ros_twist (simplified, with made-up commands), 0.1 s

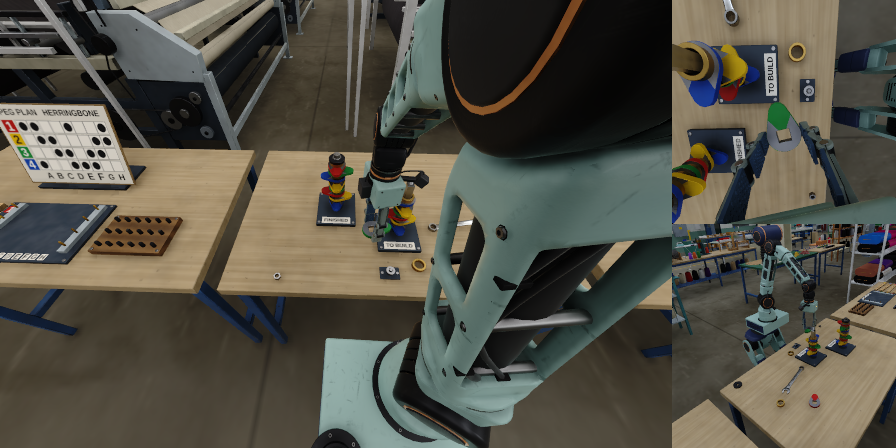R 379 58 1002, 0 1 -100, -97 -26 0, 55. Base. Camera -4 139 1487, 62 3 -78, 5 -100 0

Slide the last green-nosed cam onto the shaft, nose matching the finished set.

twist: {linear: {x: 0.047, y: -0.146, z: 0.212}, angular: {x: -0.06, y: -0.01, z: -0.43}}
gripper: {position: 0.050}
cmd_vel: {linear: {x: 0.000, y: 0.000}, angular: {z: 0.00}}
